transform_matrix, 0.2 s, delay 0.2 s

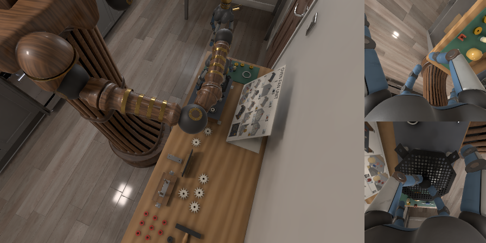R 586 158 1039, 0 0 -100, -66 75 0, 25, tips 0 -22 178, 116 0 177, 0 22 178, -115 0 177. L 565 553 1019, 0 0 -100, 96 -28 0, 34, tips 0 27 179, 146 0 157, 0 -27 179, -146 0 158. Base. Camera 564 -538 1938, -10 39 -91, 98 22 -2
right matrix: -0.747 -0.665 0.002 0.586 -0.665 0.747 -0.002 0.158 0.000 -0.003 -1.000 1.039; gripper: 0.025; thumb: 0.000 -0.022 0.178; index: 0.116 0.000 0.177; middle: 0.000 0.022 0.178; ring: -0.115 0.000 0.177
left matrix: 0.275 0.961 0.002 0.565 0.961 -0.275 -0.003 0.553 -0.003 0.003 -1.000 1.019; gripper: 0.034; thumb: 0.000 0.027 0.179; index: 0.146 0.000 0.157; middle: 0.000 -0.027 0.179; ring: -0.146 0.000 0.158
base: 0.000 0.000 0.000

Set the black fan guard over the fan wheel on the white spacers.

right matrix: -0.747 -0.665 0.002 0.586 -0.665 0.747 -0.002 0.158 -0.001 -0.003 -1.000 1.029; gripper: 0.010; thumb: 0.000 0.001 0.164; index: 0.115 0.000 0.177; middle: 0.000 -0.009 0.156
left matrix: 0.275 0.961 0.002 0.565 0.961 -0.275 -0.003 0.553 -0.002 0.002 -1.000 1.020; gripper: 0.033; thumb: 0.000 0.026 0.179; index: 0.147 0.000 0.157; middle: 0.000 -0.026 0.179
